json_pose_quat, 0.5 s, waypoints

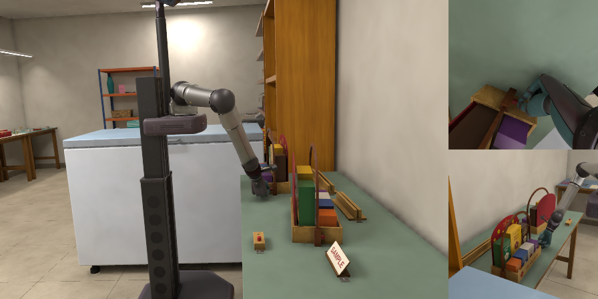R 454 43 35, 33 89 -31, 2 -34 -94, 0, tips 15 42 124, 17 52 126, 6 44 70, -10 41 62, -22 40 56. Base. Camera 386 -1546 523, -9 98 -17, 100 8 -5
{"arm": {"position": [0.454, 0.043, 0.035], "rotation": [0.569, -0.805, 0.088, -0.142], "gripper": 0.000, "thumb": [0.015, 0.042, 0.124], "index": [0.017, 0.052, 0.126], "middle": [0.006, 0.044, 0.070], "ring": [-0.010, 0.041, 0.062], "little": [-0.022, 0.040, 0.056]}, "base": [0.000, 0.000, 0.000]}

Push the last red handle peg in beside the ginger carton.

{"arm": {"position": [0.449, 0.034, 0.039], "thumb": [0.015, 0.045, 0.123], "index": [0.018, 0.048, 0.124], "middle": [0.006, 0.044, 0.068], "ring": [-0.010, 0.041, 0.061], "little": [-0.021, 0.040, 0.055]}}
